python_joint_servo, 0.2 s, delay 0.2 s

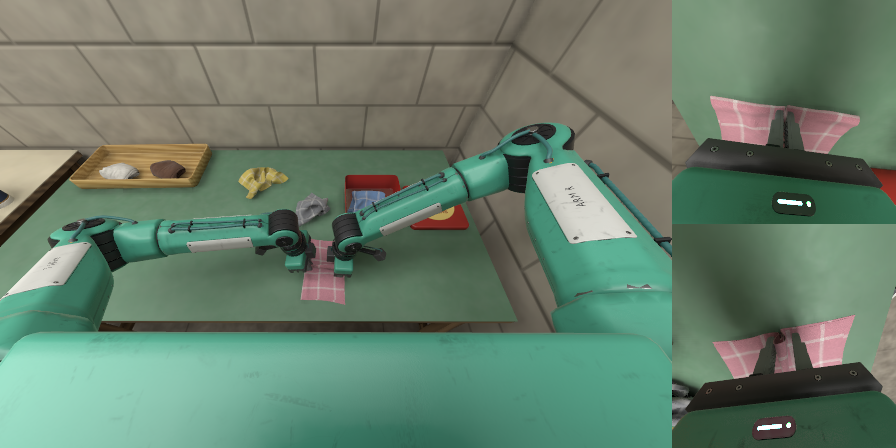R joints 86 17 -121 113 70 -58 14, 415 -11 19, 1 9 -100, -100 4 0, 24. L joints 58 39 -90 117 61 -73 -14, 428 87 15, -1 -19 -98, 100 -5 0, 3. Torso joints 681. Base. Head 0 54. Camera 127 1 662, 58 0 -81, 0 -100 0
right.servo_j([1.496, 0.304, -2.104, 1.977, 1.226, -1.015, 0.248])
right.gripper.move(0.024)
left.servo_j([1.015, 0.674, -1.567, 2.042, 1.069, -1.282, -0.238])
left.gripper.move(0.003)
torso.move(0.681)
base.move(0.000, 0.000, 0.000)
head.move(0.002, 0.948)

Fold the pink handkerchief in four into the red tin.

right.servo_j([1.488, 0.303, -2.108, 1.969, 1.220, -1.011, 0.246])
left.servo_j([1.012, 0.673, -1.569, 2.037, 1.066, -1.279, -0.240])
left.gripper.move(0.000)
